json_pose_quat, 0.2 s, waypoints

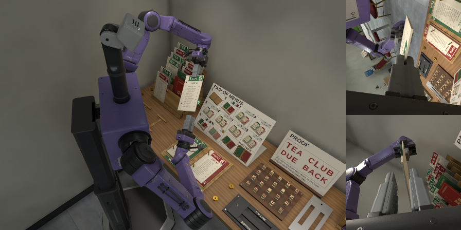R 360 46 280, 44 73 52, 64 15 -76, 22. L 439 242 386, -44 -73 -52, 63 16 -76, 2. Base. Camera 67 -757 1177, 17 68 -72, 97 -24 0
{"right": {"position": [0.360, 0.046, 0.280], "rotation": [0.759, -0.489, 0.015, -0.430], "gripper": 0.022}, "left": {"position": [0.439, 0.242, 0.386], "rotation": [0.017, -0.428, -0.760, 0.488], "gripper": 0.002}, "base": [0.000, 0.000, 0.000]}

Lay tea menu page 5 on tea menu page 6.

{"right": {"position": [0.363, 0.049, 0.282], "rotation": [0.759, -0.490, 0.016, -0.429]}, "left": {"rotation": [0.016, -0.429, -0.760, 0.489], "gripper": 0.000}}
